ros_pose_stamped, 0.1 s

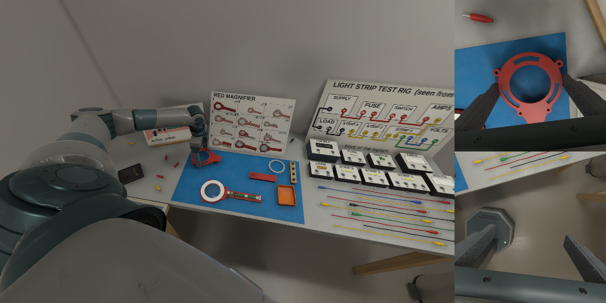R 450 -426 431, 0 0 -100, 0 -100 0, 128. L 531 472 33, 0 0 -100, 92 38 0, 114. Base. Head 33 50. Camera 119 43 756, 54 35 -77, 55 -84 0
right_pose: {position: {x: 0.4495, y: -0.4256, z: 0.4306}, orientation: {x: -1.000, y: 0.000, z: 0.001, w: 0.001}}
right_gripper: {position: 0.1280}
left_pose: {position: {x: 0.5306, y: 0.4716, z: 0.0325}, orientation: {x: -0.555, y: -0.832, z: 0.000, w: 0.001}}
left_gripper: {position: 0.1143}
base: {forward: 0.0000, left: 0.0000, turn_left: 0.000}
head: {pan: 0.580, tilt: 0.872}

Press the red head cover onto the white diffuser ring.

right_pose: {position: {x: 0.4493, y: -0.4258, z: 0.4306}, orientation: {x: -1.000, y: 0.000, z: 0.001, w: 0.001}}
left_pose: {position: {x: 0.5021, y: 0.4347, z: 0.0515}, orientation: {x: -0.555, y: -0.832, z: 0.001, w: 0.001}}
left_gripper: {position: 0.1044}
head: {pan: 0.578, tilt: 0.872}
